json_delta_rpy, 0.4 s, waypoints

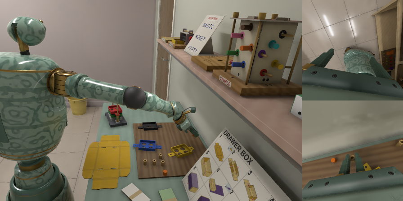R 407 -773 882, 33 -63 -70, -88 -47 0, 15. L 371 178 725, 0 0 -100, 0 -100 0, 110. Base. Camera -586 -897 1482, 85 34 -40, 38 -92 4

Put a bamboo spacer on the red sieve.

{"right": {"position": {"x": 22.5, "y": 158.7, "z": 35.2}, "rotation": {"roll": 0.5, "pitch": -0.1, "yaw": 12.3}, "grip": 0.00}, "left": {"position": {"x": 0.0, "y": 0.2, "z": 0.0}, "rotation": {"roll": -0.1, "pitch": -0.1, "yaw": 0.0}}, "base": {"forward": 0.0, "left": -0.2, "turn_left": 0.0}}
